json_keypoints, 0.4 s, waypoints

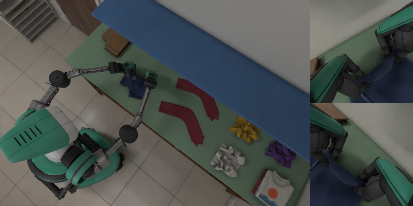R 793 -107 20, -9 18 -98, 91 42 -1, 3, tips 16 28 123, 21 46 124, 4 46 125, -13 48 122, -27 49 110. L 770 -4 21, 0 -21 -98, -100 0 0, 4, tips 17 -28 124, 21 -47 124, 5 -47 126, -13 -48 122, -28 -49 109. Base. Camera 418 -469 1219, 21 17 -96, 61 -79 0
{"right": {"points": [803.9, -128.4, 137.4, 782.6, -112.1, 19.8, 803.7, -102.4, 19.6], "thumb": [15.8, 27.9, 123.4], "index": [21.1, 45.9, 124.2], "middle": [4.1, 46.3, 124.9], "ring": [-12.6, 47.7, 121.6], "little": [-27.4, 49.2, 109.6]}, "left": {"points": [769.7, 20.9, 138.6, 757.7, -4.4, 21.3, 781.5, -4.3, 21.2], "thumb": [16.6, -28.3, 123.6], "index": [21.0, -46.8, 124.5], "middle": [5.2, -47.4, 125.8], "ring": [-12.8, -48.0, 122.1], "little": [-28.0, -49.3, 108.7]}, "base": [0.0, 0.0, 0.000]}

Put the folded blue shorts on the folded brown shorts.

{"right": {"points": [803.9, -129.9, 137.0, 785.0, -112.2, 19.5, 803.2, -103.9, 19.5], "thumb": [19.7, 67.6, 105.3], "index": [17.8, 25.9, 113.3], "middle": [5.2, 35.7, 118.6], "ring": [-12.4, 47.3, 121.2]}, "left": {"points": [770.4, 20.5, 139.0, 760.0, -4.3, 21.6, 780.0, -4.2, 21.6], "thumb": [20.4, -67.8, 105.5], "index": [18.1, -25.3, 112.9], "middle": [5.1, -35.5, 118.8], "ring": [-12.6, -47.5, 121.7], "little": [-27.6, -49.8, 109.2]}, "base": [-0.1, 0.0, 0.000]}
